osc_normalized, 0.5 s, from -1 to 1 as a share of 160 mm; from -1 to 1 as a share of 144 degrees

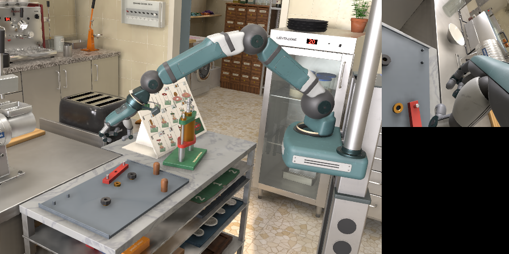R 687 322 171, 11 -13 -99, 77 64 0, 19, tips 17 23 106, 17 71 108, 6 44 74. Base. Camera 110 1444 670, 26 -91 -33, -95 -29 6

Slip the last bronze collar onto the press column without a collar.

[-0.002, 0.001, -0.473, 0.000, 0.000, 0.000, 0.60, 0.000, 0.000, 0.000, 0.000, 0.000, 0.000, 0.000, 0.000, 0.000, 0.000, 0.000, 0.000]
